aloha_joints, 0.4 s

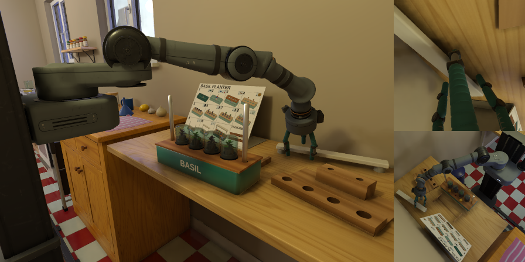R joints 43 -14 90 29 18 48 16, 770 -315 31, 50 11 -86, -84 -19 -51, 84. Torso joints 884. Base. Camera -111 -639 370, 66 69 -28, 72 -70 -2
[0.746, -0.252, 1.568, 0.510, 0.320, 0.833, 0.285, 0.66, 0.884, 0.000, 0.000, 0.000]

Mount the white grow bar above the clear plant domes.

[0.685, -0.204, 1.564, 0.500, 0.248, 0.858, 0.353, 0.66, 0.884, 0.000, 0.000, 0.000]
